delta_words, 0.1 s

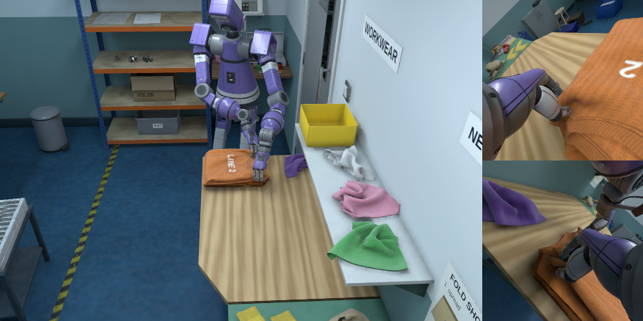R 86 1301 2003, 3 100 -9, 38 -9 -92, 13, tips 14 33 123, 22 59 126, 5 62 126, -13 62 122. L 95 1301 1778, 2 100 5, 31 -6 95, 13, tips 18 -33 124, 21 -62 126, 4 -60 125, -14 -65 123. Base. Camera 2141, 0 56 83, 100 -1 0

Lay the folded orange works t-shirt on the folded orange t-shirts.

R left 1 away 3 tipaway 0 open 34t501484500i498521498m498517499r502515499 L near 3 tipaway 0 open 33t494519500i500485498m500483500r501491498 B500500500
